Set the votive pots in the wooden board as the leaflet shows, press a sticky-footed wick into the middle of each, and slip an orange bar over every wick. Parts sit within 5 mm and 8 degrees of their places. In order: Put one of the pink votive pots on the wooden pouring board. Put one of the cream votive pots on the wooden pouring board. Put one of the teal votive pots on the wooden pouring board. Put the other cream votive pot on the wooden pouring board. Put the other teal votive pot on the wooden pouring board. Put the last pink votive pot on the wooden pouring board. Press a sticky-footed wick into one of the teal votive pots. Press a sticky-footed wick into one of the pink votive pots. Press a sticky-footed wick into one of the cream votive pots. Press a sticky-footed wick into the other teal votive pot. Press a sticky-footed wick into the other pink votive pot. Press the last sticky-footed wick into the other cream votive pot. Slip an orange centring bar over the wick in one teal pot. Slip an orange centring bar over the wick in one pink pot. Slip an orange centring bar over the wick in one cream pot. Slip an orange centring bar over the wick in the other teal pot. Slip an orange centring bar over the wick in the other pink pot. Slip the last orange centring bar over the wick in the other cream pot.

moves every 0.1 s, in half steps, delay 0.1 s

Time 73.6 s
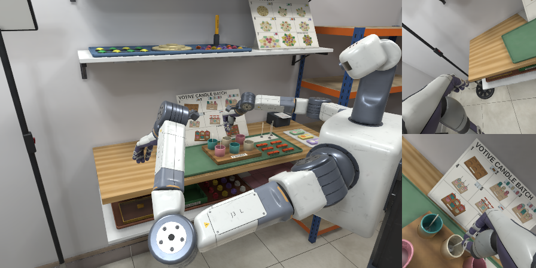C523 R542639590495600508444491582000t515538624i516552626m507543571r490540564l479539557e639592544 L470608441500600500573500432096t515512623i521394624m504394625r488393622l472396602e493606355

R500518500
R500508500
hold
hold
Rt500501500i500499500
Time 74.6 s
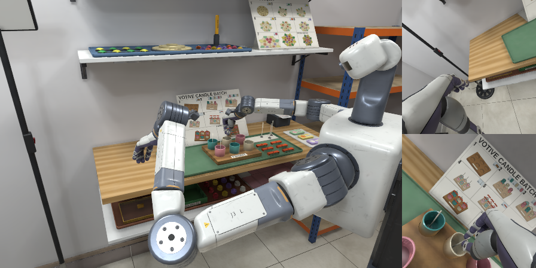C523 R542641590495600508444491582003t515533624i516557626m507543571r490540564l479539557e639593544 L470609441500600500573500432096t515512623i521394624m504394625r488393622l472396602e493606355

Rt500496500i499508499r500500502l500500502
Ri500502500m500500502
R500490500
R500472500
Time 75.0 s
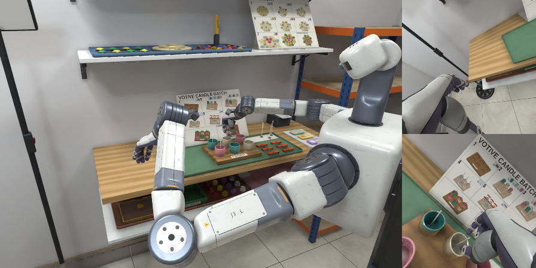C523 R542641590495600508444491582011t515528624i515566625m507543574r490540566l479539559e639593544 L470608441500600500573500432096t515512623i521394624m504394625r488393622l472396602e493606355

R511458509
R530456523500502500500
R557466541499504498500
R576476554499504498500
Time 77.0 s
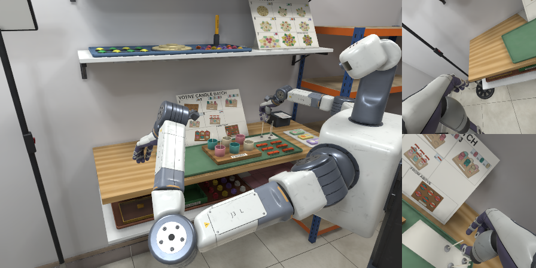C523 R600636630496600506451493587011t515529624i515566626m507543574r490540566l479539559e666590543 L470608441500600500573500432096t515512623i521394624m504394625r488393622l472396602e493606355

R500518500500502500500t500505500i500494500
R502534499
R502536499t500505500i500494500
R501524502t500504500i501494500
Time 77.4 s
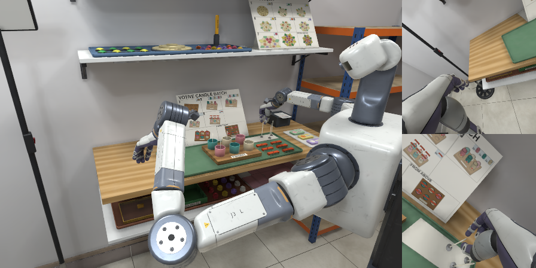C523 R600641630497600506452493587003t515533624i515560626m507543574r490540566l479539559e666591543 L470608441500600500573500432096t515512623i521394624m504394625r488393622l472396602e493606355

Rt500504500i501494500
R500504500t500504500i501494500
Rt500504500i501494499
Rt500504500i500498499
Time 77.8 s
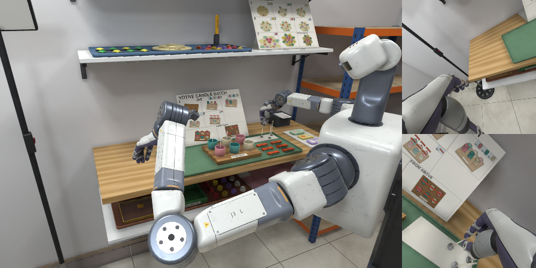C523 R600643630496600506452493587000t515537624i517554626m507543574r490540566l479539559e666592543 L470608441500600500573500432096t515512623i521394624m504394625r488393622l472396602e493606355

Rt500501499i500497499
Rt500502499i500496499m499500499r500500499l500500499
Rm500500498r500501498
R498490497l500500498
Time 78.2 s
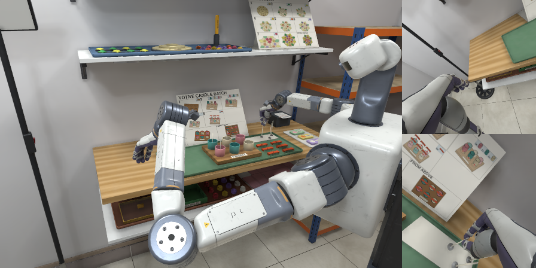C523 R600643630496600506452493587000t515538624i516552626m506543573r490540565l478539559e666592543 L470608441500600500573500432096t515512623i521394624m504394625r488393622l472396602e493606355

R495476493m500500498r500500498
R487460485500498500500
R476450468500496500500
R462448451500496500500
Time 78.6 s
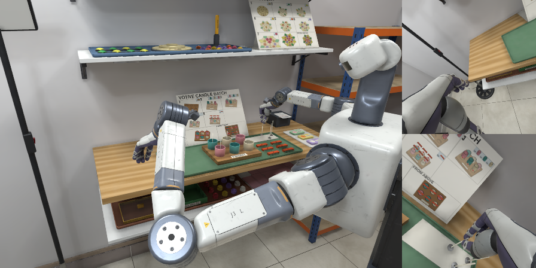C523 R597636627496600506451493587000t515537624i516552626m506543571r490540563l478539557e668589543 L470608441500600499573500432096t515512623i521394624m504394625r488393622l472396602e493606355

R450452438500496500500
R441460429500496500500
R437466422500494500500
R434472419500494500500
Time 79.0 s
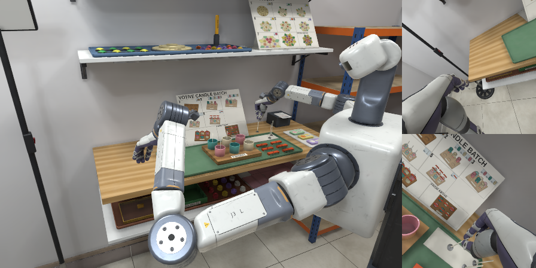C523 R586627613496600507448492585000t515537624i516552626m506543571r490540563l478539557e669587542 L470608441500600500573500432096t515512623i521394624m504394625r488393622l472396602e493606355

R434478419500494500500
R434484419e483490504
R433488417497496499500
R433490417497494499500
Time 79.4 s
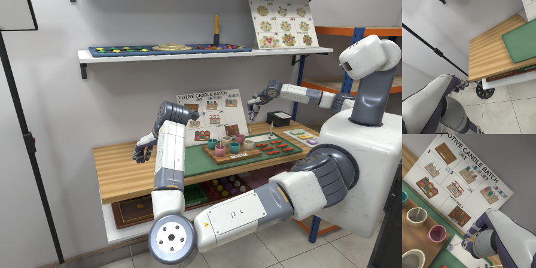C523 R572623596496600507445492583000t515537624i516552626m506543571r490540563l478539557e665585543 L470609441500600499573500432096t515512623i521394624m504394625r488393622l472396602e493606356

R433494417500494500500
R437498419500494500500
R439502423
R445508431499496498500
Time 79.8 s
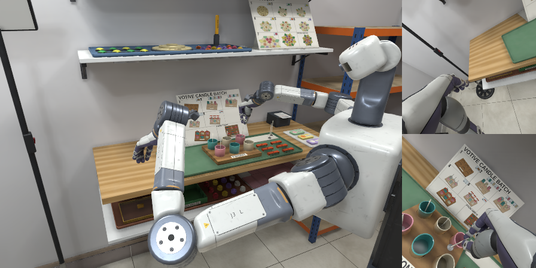C523 R561623582496600506442492581000t515537624i516552626m506543571r490540563l478539557e660586544 L470608441500600500573500432096t515512623i521394624m504394625r488393622l472396602e493606356

R453512442500496500500
R466516458
R480518475
R491514487
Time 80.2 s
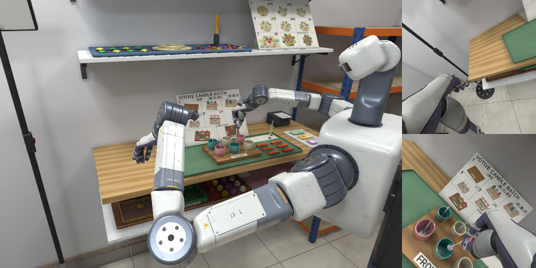C523 R551626571496600507441492580000t515537624i516552626m506543571r490540563l478539557e652587545 L470609441500600499573500432096t515512623i521394624m504394625r488393622l472396602e493606356

R497508495
hold
Rt501503499i500498499
hold
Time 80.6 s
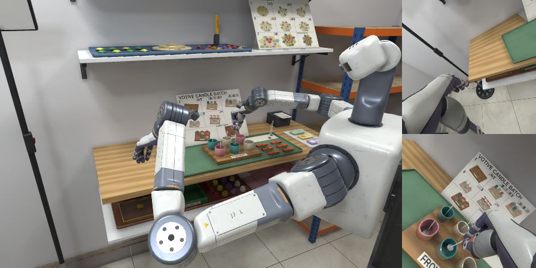C523 R551627570496600506441492580000t515537624i517552626m506543571r490540563l478539557e651588545 L470608441500600500573500432096t515512623i521394624m504394625r488393622l472396602e493606356

R498500501
R498512501497500499500
R497528502
R499544503
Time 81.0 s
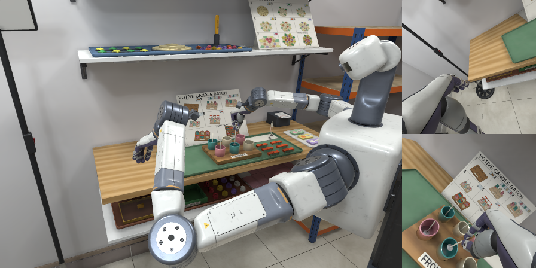C523 R551629570496600505441493580000t515538624i516552626m506543571r490540563l478539557e651588545 L470608441500600500573500432096t515512623i521394624m504394625r488393622l472396602e493606356

R499552503
R501550502
R500540500
R500528500
